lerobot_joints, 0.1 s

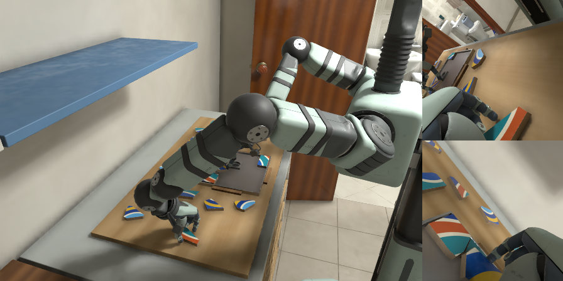R joints 117 -6 51 107 47 35 8, 498 61 50, 21 8 -97, 94 24 23, 19, tips 13 18 104, 14 60 105, 6 38 52, -8 36 46. L joints 128 43 -8 82 -14 -64 -126, 430 389 31, 0 0 -100, 20 98 0, 24, tips 13 -14 104, 13 -65 105, 5 -36 62, -8 -34 56. Torso joints 721. Base. Camera 67 920 639, 43 -78 -46, -88 -48 0
{"right_j1.pos": 117.5, "right_j2.pos": -6.5, "right_j3.pos": 50.7, "right_j4.pos": 107.5, "right_j5.pos": 46.9, "right_j6.pos": 35.3, "right_j7.pos": 7.6, "right_grip.pos": 23, "right_thumb_x.pos": 13.0, "right_thumb_y.pos": 17.7, "right_thumb_z.pos": 104.1, "right_index_x.pos": 13.5, "right_index_y.pos": 60.1, "right_index_z.pos": 105.2, "right_middle_x.pos": 5.6, "right_middle_y.pos": 37.7, "right_middle_z.pos": 52.5, "right_ring_x.pos": -8.4, "right_ring_y.pos": 35.8, "right_ring_z.pos": 46.4, "left_j1.pos": 128.1, "left_j2.pos": 42.8, "left_j3.pos": -8.1, "left_j4.pos": 82.2, "left_j5.pos": -14.3, "left_j6.pos": -63.9, "left_j7.pos": -126.0, "left_grip.pos": 30, "left_thumb_x.pos": 12.9, "left_thumb_y.pos": -14.0, "left_thumb_z.pos": 104.2, "left_index_x.pos": 12.8, "left_index_y.pos": -65.3, "left_index_z.pos": 105.3, "left_middle_x.pos": 5.4, "left_middle_y.pos": -36.4, "left_middle_z.pos": 62.1, "left_ring_x.pos": -8.4, "left_ring_y.pos": -33.7, "left_ring_z.pos": 55.6, "t1.pos": 720.7, "forward.pos": 0.0, "left.pos": 0.0, "turn_left.pos": 0.0}

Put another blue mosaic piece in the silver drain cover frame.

{"right_j1.pos": 116.7, "right_j2.pos": -6.7, "right_j3.pos": 50.1, "right_j4.pos": 107.3, "right_j5.pos": 46.5, "right_j6.pos": 36.1, "right_j7.pos": 7.6, "right_grip.pos": 4, "right_thumb_x.pos": 14.0, "right_thumb_y.pos": 31.5, "right_thumb_z.pos": 101.1, "right_index_x.pos": 14.8, "right_index_y.pos": 46.5, "right_index_z.pos": 102.1, "right_middle_x.pos": 5.6, "right_middle_y.pos": 37.7, "right_middle_z.pos": 52.4, "right_ring_x.pos": -8.3, "right_ring_y.pos": 35.9, "right_ring_z.pos": 46.4, "left_j1.pos": 127.7, "left_j2.pos": 42.8, "left_j3.pos": -7.9, "left_j4.pos": 82.1, "left_j5.pos": -14.4, "left_j6.pos": -63.6, "left_j7.pos": -126.1, "left_grip.pos": 13, "left_thumb_x.pos": 12.9, "left_thumb_y.pos": -25.0, "left_thumb_z.pos": 104.2, "left_index_x.pos": 12.8, "left_index_y.pos": -55.3, "left_index_z.pos": 105.3, "left_middle_x.pos": 5.4, "left_middle_y.pos": -36.4, "left_middle_z.pos": 62.2, "left_ring_x.pos": -8.4, "left_ring_y.pos": -33.7, "left_ring_z.pos": 55.6, "t1.pos": 720.7, "forward.pos": 0.0, "left.pos": 0.1, "turn_left.pos": 0.0}
